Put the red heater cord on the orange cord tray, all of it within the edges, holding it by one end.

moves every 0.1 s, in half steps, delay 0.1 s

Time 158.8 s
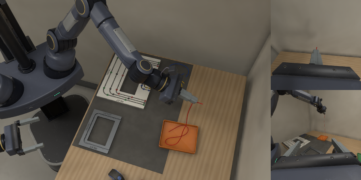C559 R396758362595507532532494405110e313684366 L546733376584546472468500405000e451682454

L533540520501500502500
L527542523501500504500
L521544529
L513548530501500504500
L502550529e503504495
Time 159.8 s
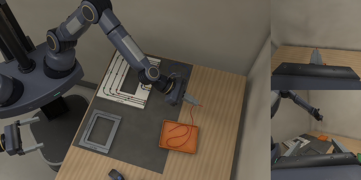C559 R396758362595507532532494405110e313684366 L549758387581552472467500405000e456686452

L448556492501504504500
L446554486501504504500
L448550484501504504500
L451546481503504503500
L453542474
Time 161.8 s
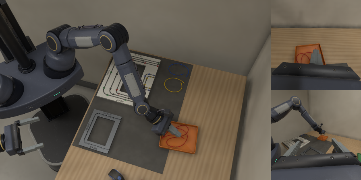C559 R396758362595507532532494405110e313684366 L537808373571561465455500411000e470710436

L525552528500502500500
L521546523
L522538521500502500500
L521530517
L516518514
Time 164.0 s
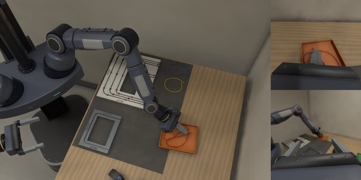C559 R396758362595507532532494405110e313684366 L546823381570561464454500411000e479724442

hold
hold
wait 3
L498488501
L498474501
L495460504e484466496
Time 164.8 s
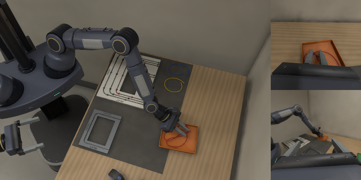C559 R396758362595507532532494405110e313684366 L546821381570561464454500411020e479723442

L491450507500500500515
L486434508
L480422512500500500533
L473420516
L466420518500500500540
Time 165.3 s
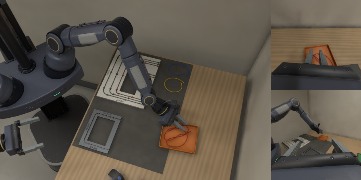C559 R396758362595507532532494406110e313684366 L543806383570561463454500411025e474710444

L456418523
L451422526
L455434525
L466454518
L480476512
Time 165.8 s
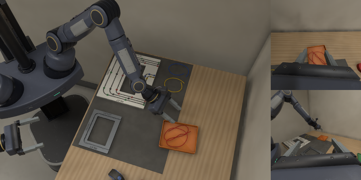C559 R396758362595507532532494406110e313684366 L532787389570561463454500411060e463692452

hold
hold
hold
hold
hold
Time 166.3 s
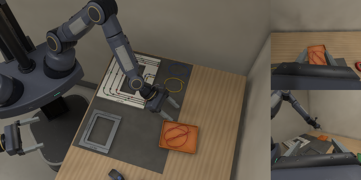C559 R396758362595507532532494405110e313684366 L530785389570561463454500411060e461690453

hold
hold
hold
hold
hold
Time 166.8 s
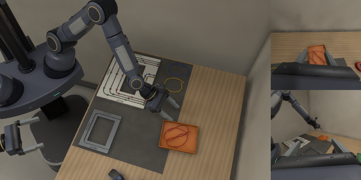C559 R396758362595507532532494405110e313684366 L530785389570561463454500411060e461690453

done
